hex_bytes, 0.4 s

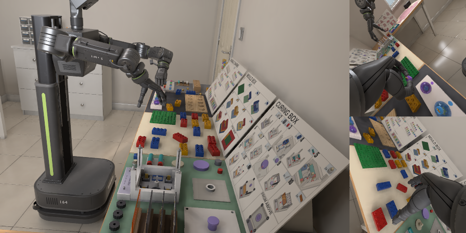R -69 348 1008, 0 100 0, 89 0 46, 81, tips 13 -10 103, 18 89 104, 3 90 105, -11 90 102, -24 88 86. L -63 404 1435, 0 100 -1, 14 1 99, 3, tips 15 -27 91, 16 -48 92, 6 -37 56, -8 -35 50, -18 -34 45. Base. Camera 515, 3 36 93, 100 -8 0

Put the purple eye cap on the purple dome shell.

80080080080080080000080080080080080080080080080080080080080080080080982491C7E4800820FFA800800800800800800800800800800800800800800800800800800
